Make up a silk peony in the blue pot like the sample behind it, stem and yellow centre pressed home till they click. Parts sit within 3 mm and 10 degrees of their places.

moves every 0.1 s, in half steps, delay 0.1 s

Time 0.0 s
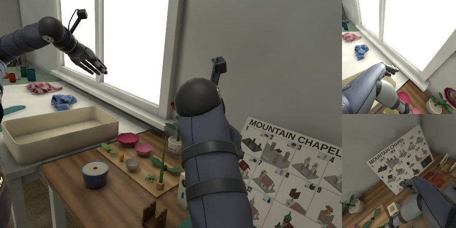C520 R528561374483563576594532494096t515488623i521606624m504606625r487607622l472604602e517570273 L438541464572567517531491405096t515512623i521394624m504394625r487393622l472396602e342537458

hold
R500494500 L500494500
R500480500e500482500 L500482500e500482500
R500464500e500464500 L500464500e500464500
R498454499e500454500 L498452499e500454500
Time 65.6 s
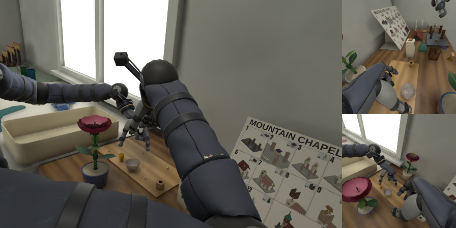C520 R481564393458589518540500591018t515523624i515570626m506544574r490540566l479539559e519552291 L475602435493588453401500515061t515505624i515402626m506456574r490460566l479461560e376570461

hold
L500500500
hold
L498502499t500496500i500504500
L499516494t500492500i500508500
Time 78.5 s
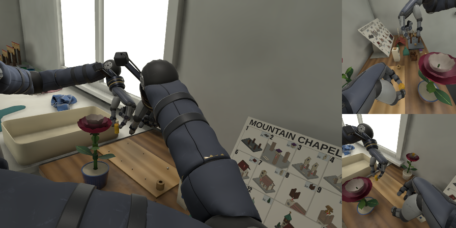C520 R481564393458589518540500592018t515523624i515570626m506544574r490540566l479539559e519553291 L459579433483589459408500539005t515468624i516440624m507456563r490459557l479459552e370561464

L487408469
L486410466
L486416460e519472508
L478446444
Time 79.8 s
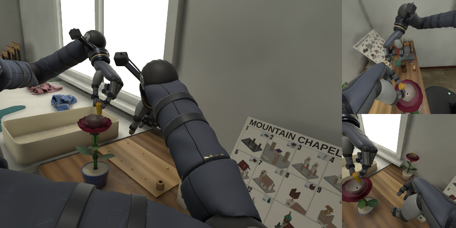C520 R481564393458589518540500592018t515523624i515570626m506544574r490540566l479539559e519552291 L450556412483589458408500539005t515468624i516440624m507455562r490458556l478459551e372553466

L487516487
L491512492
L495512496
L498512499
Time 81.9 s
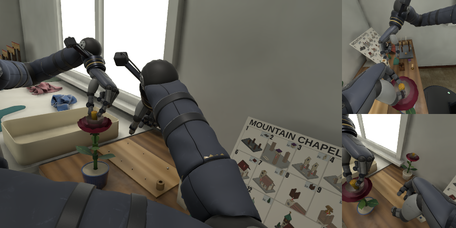C520 R481564393458589518540500592018t515523624i515570626m506544574r490540566l479539559e519552291 L448562409483589458408500539008t515469624i516438625m507455562r491458556l478459551e367553465

L503490500i500500499
hold
hold
hold
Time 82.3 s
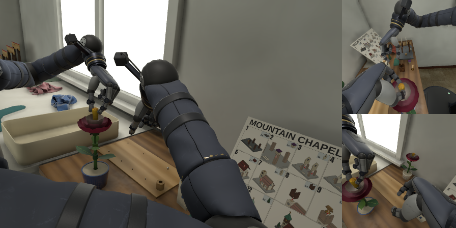C520 R481564393458589518540500592018t515523624i515570626m506544574r490540566l479539559e519552291 L448560409483589458408500539008t515470623i516438624m507455562r491458556l478459551e369553466

L497502500t500497500m499502511r500501509l501502509
L494504501t501490498i501508498m499502509r499501507l501502507
L497506500t502483495i503515495m500500503r499500502l500500502
L500508500t501486496i502514496m500500497r500500497
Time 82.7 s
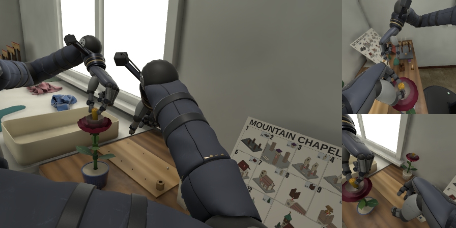C520 R481564393458589518540500592018t515523624i515570626m506544574r490540566l479539559e519552291 L448561409483589458408500539004t515467623i516439624m506457571r490459563l479461557e367553466

L500510500t501490497i501510497m500500497r500500497
L500512500t500494499i500506499m500500497r500499497l501499498
L500512500t500497499i500503499m500500497l501499498
L500510500t500499500i500501500m500499497r500499498l500499498
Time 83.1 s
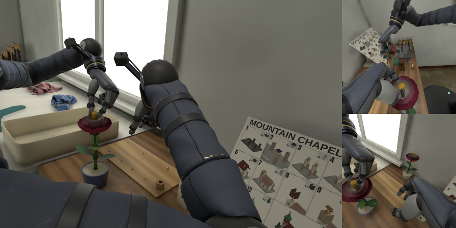C520 R481564393458589518540500592018t515523624i515570626m506544574r490540566l479539559e519552291 L448563409483589458408500539004t515467623i516439624m506456567r490459559l479459554e366554465

L500506500t500499500i500501500m500499499l500500499
Lt500501500i500499500m500500502r500500501l500501501
Lt500499500i500501500m500500503r500500502
Lt500499500i500501500m500500504r500501503l501501502
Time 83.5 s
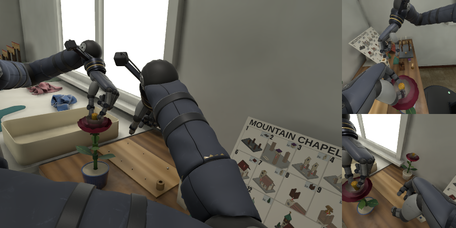C520 R481564393458589518540500592018t515523624i515570626m506544574r490540566l479539559e519552291 L448564409483589458408501539006t515468624i516438625m507456566r490458559l478459553e366554465

Lt500499500i500501500m500500502l500500502
Lt500501500i500499500m500500502r500500502l500500502
Lt500505500i500496500m500500502r500500503
Lt500507500i500494500r500499503l500500502
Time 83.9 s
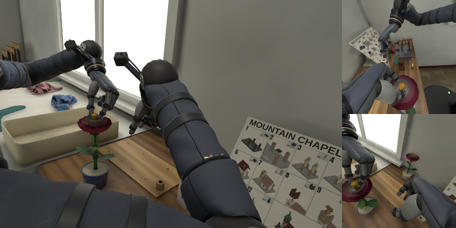C520 R481564393458589518540500592018t515523624i515570626m506544574r490540566l479539559e519552291 L448564409483589458408500539007t515469624i516437625m507456569r490459561l478460556e366554465

Lm500500502r500500502
Lt500505501i499495501m500500502r500500502l500500502
Lt499505501i499495501m500500502
Lt499505501i499495501m500500502r500501501
Lt499506501i499494501m500500502r500501501l501501501
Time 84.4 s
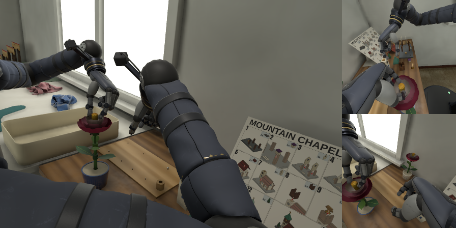C520 R481564393458589518540500592018t515523624i515570626m506544574r490540566l479539559e519552291 L448564409483589458408501539012t516472624i516434625m507456571r490459565l478460558e366554465

Lt499507501
Lt498507501
Lt498508501i498493501
Li498493501
L498502499t498508501i499492501
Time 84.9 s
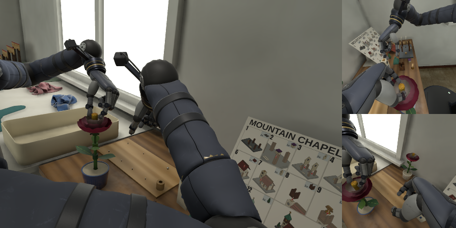C520 R481564393458589518540500592018t515523624i515570626m506544574r490540566l479539559e519552291 L448564409483589458408501539013t516473624i515434625m507456573r490460566l479461559e366554465

L498496499t498509501m499500501
L500488500i499492501
L503484500t498508501i499493501
L504486498t500501500i500499500
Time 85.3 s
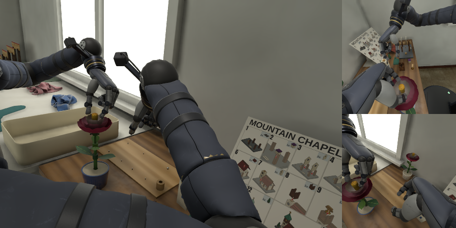C520 R481564393458589518540500592018t515523624i515570626m506544574r490540566l479539559e519552291 L448562409483589458408500539021t515478625i515428626m506456574r490460566l479461559e367554465

Lt501496500i501504500
L500496500t501494500i500505500
L500498500
hold
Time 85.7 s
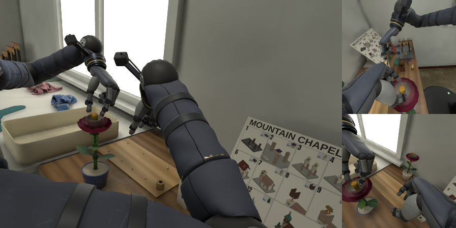C520 R481564393458589518540500591018t515523624i515570626m506544574r490540566l479539559e519552291 L448560409483589458408500539020t515477625i515429626m506456574r490460566l479461559e368553466

Lt500495499i500506499
Lt500494499i500508499
Lt500494500
Li500505500
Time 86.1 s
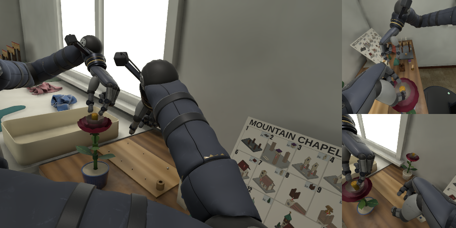C520 R481564393458589518540500592018t515523624i515570626m506544574r490540566l479539559e519552291 L448560409483589458408500539010t515471624i515436625m506456574r490460566l479461559e368553466

Lt500497500i501504500
Lt500495500i501504500
Lt500495500i501504500
Lt500495500i500504500
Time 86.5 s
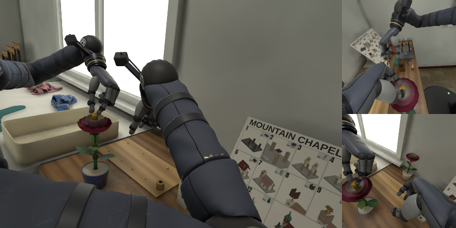C520 R481564393458589518540500592018t515523624i515570626m506544574r490540566l479539559e519552291 L448560409483589458408500539004t515467625i516441625m506456574r490460566l479461559e368553466

Lt500495500i500504500
Lt500495500i500504500
Lt500495500i501505500
Lt500498499i500502499
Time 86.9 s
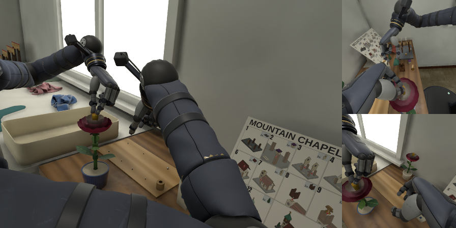C520 R481564393458589518540500592018t515523624i515570626m506544574r490540566l479539559e519552291 L448560409483589458408500539000t515460625i516446626m506456574r490460566l479461559e368553466

Lt500490497i501509497m500500498r500500499l500500499
L500506500t501488496i502510496m501500497r500500497l500500497
L500510500t500491498i501508498m501500497
L500514500m500500497r500500497l501500497
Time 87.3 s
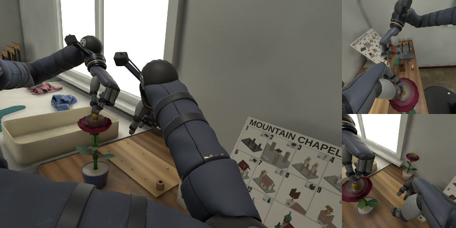C520 R481564393458589518540500592018t515523624i515570626m506544574r490540566l479539559e519552291 L448561409483589458408501539000t516458625i517448625m506456572r490460564l479461557e368553466

L500518500t500492497m500500497r500500497
L500522500m500500497r500499498l500499498
L498524499l500499499
L497524500
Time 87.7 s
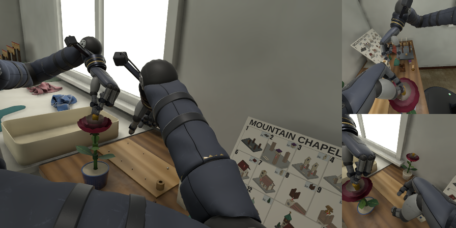C520 R481564392458589518540500592018t515523624i515570626m506544574r490540566l479539559e519552291 L449561409484589458408502539000t516459625i517448626m506456568r491459561l479460555e368554465

L497524500m500500501l500500501
Lr499500501
hold
hold
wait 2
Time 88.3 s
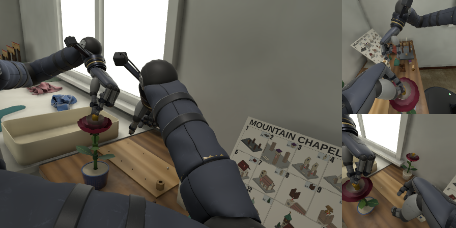C520 R481564392458589518540500591018t515523624i515570626m506544574r490540566l479539559e519553291 L448561409484589458408502539000t516460625i517449625m506456569r490459562l478460555e367554465

L498516499t499492498i501505498m500500501
L498508499t499500499i500498499m500500502r500500502l500500501
L498502499t499510500i499488500m500500504l501501503
L498496499t499515500i499484500m500500504r500500502
Lt499516500i499485500r500500502l501501503
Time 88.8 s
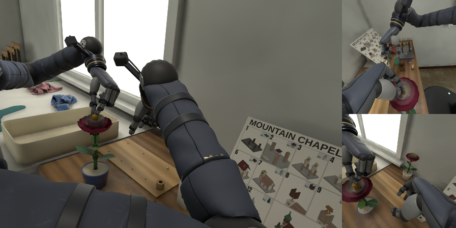C520 R481564393458589518540500592018t515523624i515570626m506544574r490540566l479539559e519553291 L448561409483589458408501539000t516461624i517445625m506456571r490459563l478460557e368554466

Lt499508500i499493500r500500502l500500502
L498500499l500500501
L497502500
Lt500499500
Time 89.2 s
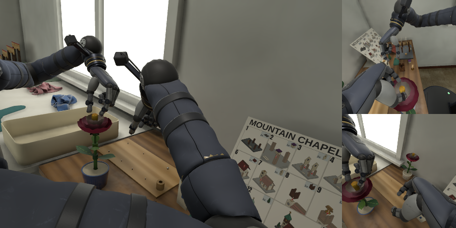C520 R481564393458589518540500592018t515523624i515570626m506544574r490540566l479539559e519552291 L448561409483589458408500539017t515476625i515431625m506456574r490460566l479461560e368554466

L500502500
L500506500
L500510500
L500516500
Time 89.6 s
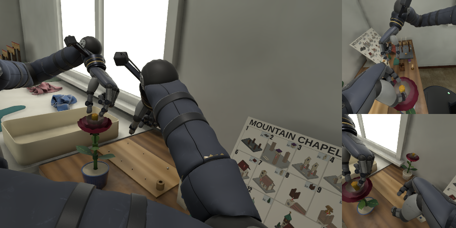C520 R481564393458589518540500592018t515523624i515570626m506544574r490540566l479539559e519552291 L448562409483589458408500539016t515475625i515431625m506456574r490459566l479461560e367554465

L498520499
L498514499
L499510502502500501500t499503500
hold
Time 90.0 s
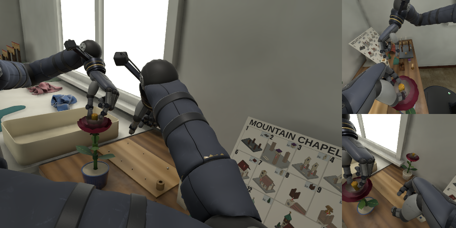C520 R481564393458589518540500592018t515523624i515570626m506544574r490540566l479539559e519552291 L448564409483589458408501539012t516472624i516434625m506456574r490459566l479461560e366554465

Lt498505501i499497501
Lt498500501i499500501
L498506499t498499501i499501501
Lt499497501i500503501
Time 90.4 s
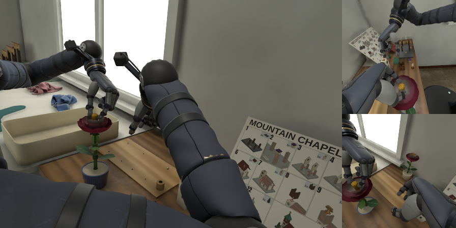C520 R481564393458589518540500591018t515523624i515570626m506544574r490540566l479539559e519552291 L448564409483589458408500539010t516470624i516435625m506456574r490459566l479461560e366554465

Lt499497500i500504500
Lt499496500i500505500
Lt500497499i501504499
Lt501493498i501508498m500500498r500500498l500500498
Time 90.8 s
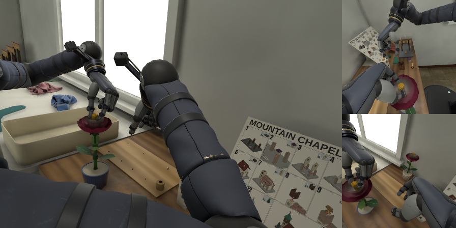C520 R481564393458589518540500591018t515523624i515570626m506544574r490540566l479539559e519552291 L448565409483589458408500539006t515468625i515438626m506456574r490459566l479461560e366554465

Lt501490497i501510497m500500497r500500497l501500497
Li501509497m500500497r500500497
L500498500t501488497i502510497m500500497r500500497l501499497
L500496500m500500497r500500497
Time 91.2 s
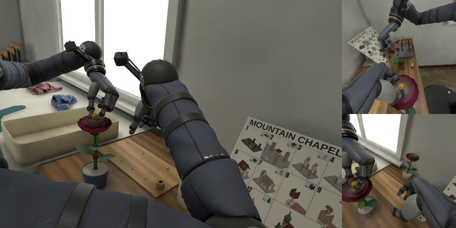C520 R481564393458589518540500592018t515523624i515570626m506544574r490540566l479539559e519552291 L448565409483589458408500539004t515467624i515440626m507456571r490460563l479461557e366554465

Lm500500497r500500497l500500498
Lt501489497m500500497r500499497l500500498
hold
Lm500500497r500499497l500499498
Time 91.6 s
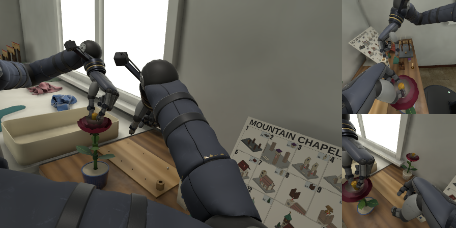C520 R481564393458589518540500592018t515523624i515570626m506544574r490540566l479539559e519552291 L448565409483589458408500539004t515467625i516439626m507456567r490459559l479460553e366554465

R501498498 Lt501492498i501508498m500500498r500500498
R509496495 Lt500497499i500503499m500500501r500500501l501500500
R519492492 L500502500t500501500i500499500l500501501
R523490490 L500504500t500502500i500498500
R523490490 L500504500t500503500i500497500l500500501
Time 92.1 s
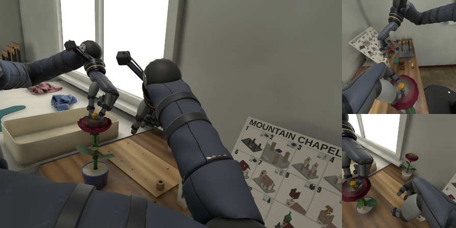C520 R483563392458589518540500591018t515523624i515570626m506544574r490540566l479539559e519552290 L448565409483589458408500539005t515467625i516439626m507456566r490459558l479460553e366554465

R522492489 Lt500504500i500496500
R522490489 L500498500t499508500i499492500m500501503r500500502l500500502
R523490490 L502482504t499509500i499491500m500501505r500500503
R523490490 L504466514t499510500i498490500m500500505r500500504
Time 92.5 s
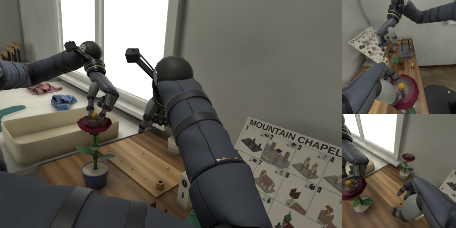C520 R488561390458589518540500592018t515523624i515570626m506544574r490540566l479539559e519551287 L448565409483589458408500539007t516469624i516437625m507456567r490459559l478460554e366554465

R522492489 L504460537t498511501i498489501m500500502l500500502
R523492490 L498462560t500501500i500499500m499500502r500500502
R523490490 L491472582t500498500i500503500r500500502
R519490492 L485486596t500497500m500500502l501500502e473480499
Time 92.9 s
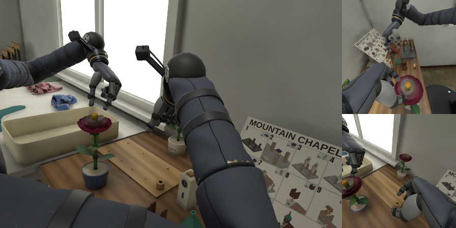C520 R494559387458589518540500591018t515523624i515570626m506544574r490540566l479539559e519550284 L448557417483589458408500539022t515479624i515427625m506457572r490459564l478460557e367552466

R509496495 L484492600t500498500i500503500e476482498
L484492600r500501501
R500500500 L487492597i500501500l500500501
L487494590
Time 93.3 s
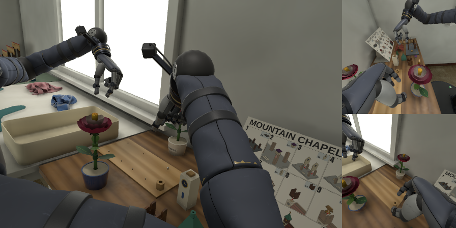C520 R496558386458589518540500591018t515523624i515570626m506544574r490540566l479539559e519550283 L445554439483589458408500539017t515476624i515431625m507457574r490459565l479460558e362549465

L489494571l500501501
L494496546
L498498522
hold
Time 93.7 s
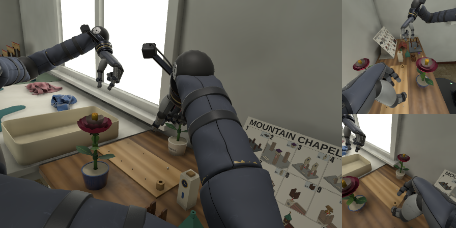C520 R496558386458589518540500591018t515523624i515570626m506544574r490540566l479539559e519550283 L442553454483589458408501539016t515475624i515431625m507457574r490460566l478461559e363548466

hold
L498500499
L500500497t500497500i500504500
L502500481t500496500i500505500
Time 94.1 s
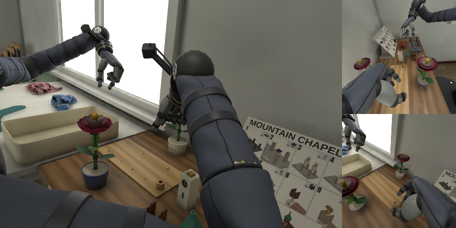C520 R496558386458589518540500591018t515523624i515570626m506544574r490540566l479539559e519550283 L442553456483589458408500539016t515475624i515431625m507457574r490460566l478461560e364548466

L504502463t500496500i500506500
L508504442t500496500i500506500
L509506428t500496500i501506500
L510506421i501506500
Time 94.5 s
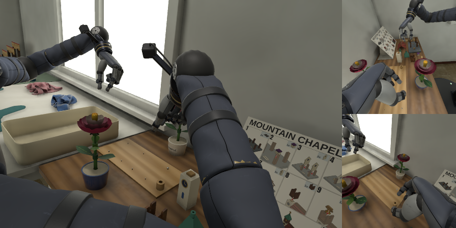C520 R496558386458589518540500592018t515523624i515570626m506544574r490540566l479539559e519550283 L443554448482589459408500539009t515471624i515438626m507457574r490460566l478461560e362549465

L511504419t500496500i501506500
L511506419t500496500i501506500
L510506421t500496500i501506499e509502502
L510506421t500496500
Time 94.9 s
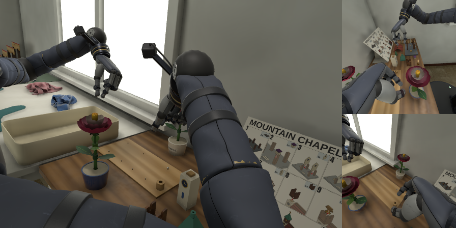C520 R496558386458589518540500592018t515523624i515570626m506544574r490540566l479539559e519550283 L446555430482589459408500539000t515466624i516445626m507457574r490460566l478461560e363550465

L508506422t500496500
L507512437t500496500i500501500
L506516454t500495500
L504518470t500495500
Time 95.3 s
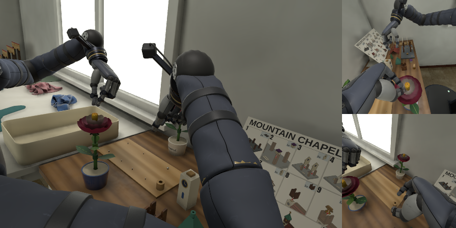C520 R496558386458589518540500592018t515523624i515570626m506544574r490540566l479539559e519550283 L448557414482589459408500539000t515462624i517448625m507457574r490460566l478461560e368552466

L502516481t500495498i500505498m500500499
L502510491t501494498i501507498m500500497r500500497l501500497
Lt501495498i501505498
Li501505499m500500497r500500497
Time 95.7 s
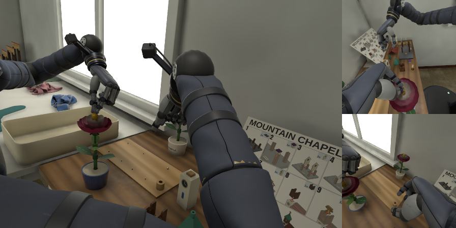C520 R496558386458589518540500592018t515523624i515570626m506544574r490540566l479539559e519550283 L448560409482589458408500539000t515460624i517449625m507457573r490460565l479461559e369553466

L499500502m500500497r500499498l500499498
Lr500499498
L498506499t500496498m500500498
L500510497
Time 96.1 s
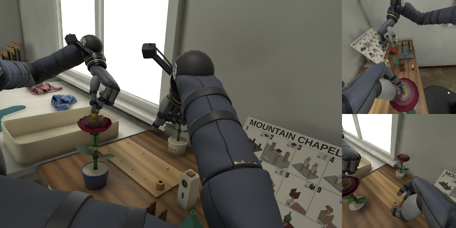C520 R496558386458589518540500592018t515523624i515570626m506544574r490540566l479539559e519550283 L448560409483589458408500539000t515460624i517449626m507457570r490459562l479460556e369553466

L498514499t500493497i501507497
L500518497t500490497i501510496
L501522498t500492498i501507498
L501524498m500500501
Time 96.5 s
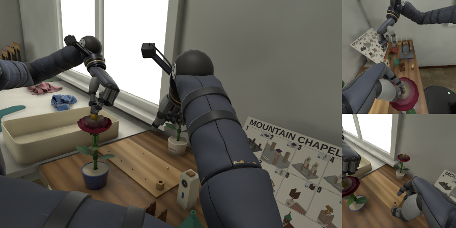C520 R496558386458589518540500592018t515523624i515570626m506544574r490540566l479539559e519550283 L448561409483589458408500539000t516461624i517449625m507457568r490459561l479460555e368553466

L500526497
Lt498492498
Li501508497
Lt499489497i501509497
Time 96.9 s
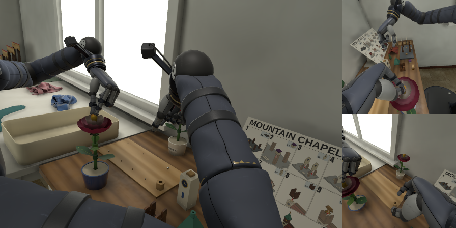C520 R496558386458589518540500592018t515523624i515570626m506544574r490540566l479539559e519550283 L448562409483589458408501539000t517461625i517450625m507457569r490459561l479460555e367553466

Lt499488496m500500499
L500524497t499486496i502511496r500499499l500500499
L500526497t499485495i502512495m500499498
L500530497
L501532498t499483494i502514494m500500498r499500498l500499499
Lt499482493i503516493
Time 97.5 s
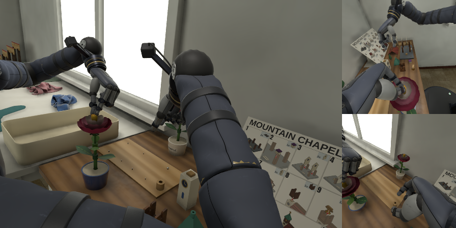C520 R496558386459589518540500591018t515523624i515570626m506544574r490540566l479539559e519550283 L448562409484589458408501538000t518461625i517450625m507456567r490458560l479460554e367554466

hold
L498532496t498488496i501510496
Lt498491497i501507497m500500501r500500501
Lm500500502l501501501
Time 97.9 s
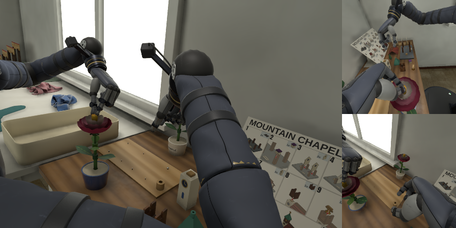C520 R496558386459589518540500592018t515523624i515570626m506544574r490540566l479539559e519550283 L449562409484589458408501538000t518461625i517450625m507456566r490458559l478459554e367554466

L498526496t497496498i500502499m500500503r500500502l501500502
L498518496t497504499i499493500m500500505r500501505l500500503
L498510496t497510500i498486500m500500506l500500503
L498504496t497511500i498485500r500501504
